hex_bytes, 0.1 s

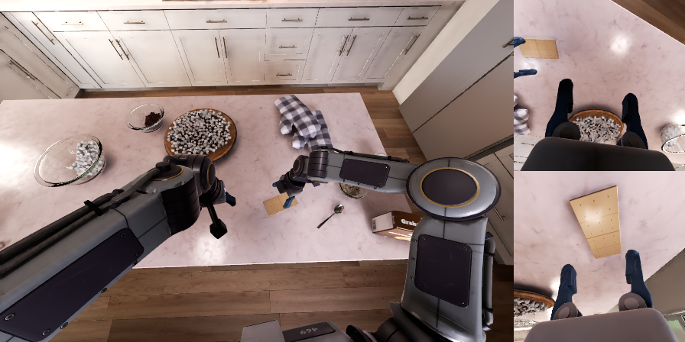R 89 593 203, -28 95 -12, 40 0 -92, 72. L -107 431 123, 0 100 0, -99 0 -17, 72. Base. Camera 666, 0 89 45, 100 0 0

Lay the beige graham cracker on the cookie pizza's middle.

81E80A884800800800000800800800800800800000800800800
